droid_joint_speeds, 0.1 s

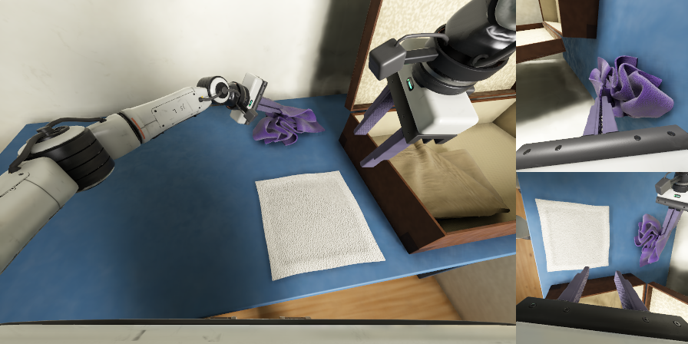R joints 105 54 -82 124 -88 96 -20, 423 -208 211, 29 0 -96, 96 0 29, 60. L joints 73 11 -78 52 -87 31 -114, 725 -65 92, 53 -67 -53, -33 42 -85, 3. Torso joints 315. Base. Head 0 52. Camera 146 0 477, 62 0 -78, 0 -100 0

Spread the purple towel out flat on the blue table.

[0.00, 0.00, 0.00, 0.00, 0.00, 0.00, 0.00, 0.53, 0.27, 0.30, -0.10, 0.54, -0.20, 0.14, 0.57, 1.00, 0.000, 0.000, 0.000, 0.00, 0.00, 0.00]
